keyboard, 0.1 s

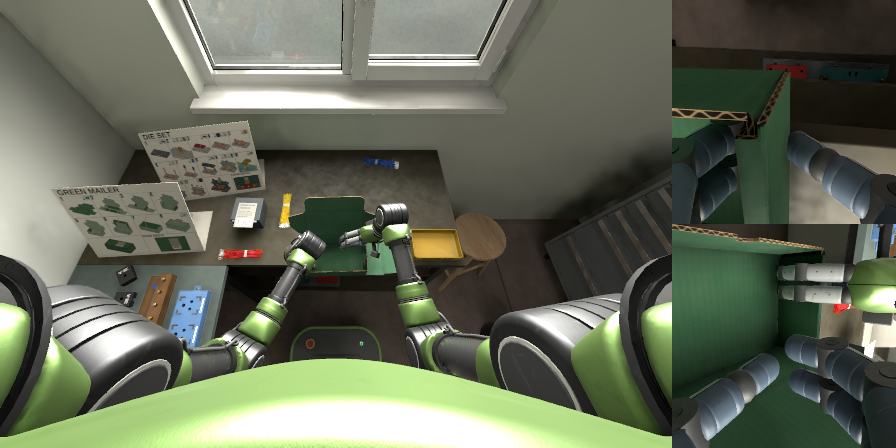R 32 813 348, -76 64 -6, -63 -76 -14, 4, tips 0 -12 146, 12 9 147, -12 10 147. L -120 929 312, 13 99 5, -99 13 7, 4, tips 0 8 143, 12 -13 146, -12 -11 145. Base. Head 0 62. Camera 1700, 0 88 47, 100 0 0

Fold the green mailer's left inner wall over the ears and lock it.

L> x4
